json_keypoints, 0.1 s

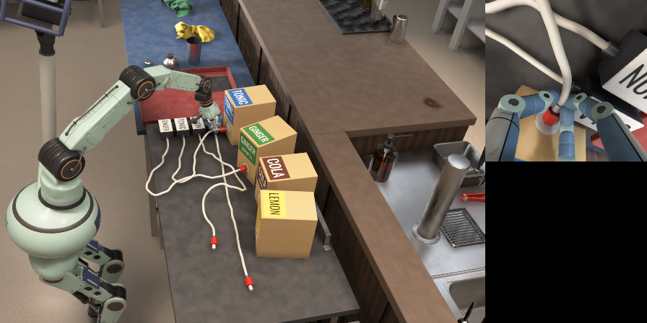R 584 340 54, 28 0 -96, -2 100 -1, 3, tips 0 -16 146, 1 3 146, -7 5 141. Base. Camera 193 -1452 1504, 21 72 -67, 97 -23 7
{"arm": {"points": [550.7, 340.4, 168.9, 584.3, 329.1, 53.8, 583.8, 351.6, 53.6], "thumb": [0.0, -15.7, 145.7], "index": [0.9, 3.2, 145.5], "middle": [-7.1, 5.3, 141.1]}, "base": [0.0, 0.0, 0.000]}

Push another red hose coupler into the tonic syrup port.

{"arm": {"points": [552.9, 340.9, 168.7, 587.2, 309.4, 53.7, 586.0, 372.5, 53.4], "thumb": [0.0, 19.7, 119.8], "index": [-37.1, -21.0, 97.6], "middle": [23.4, -13.4, 110.7]}, "base": [0.2, 0.0, 0.000]}
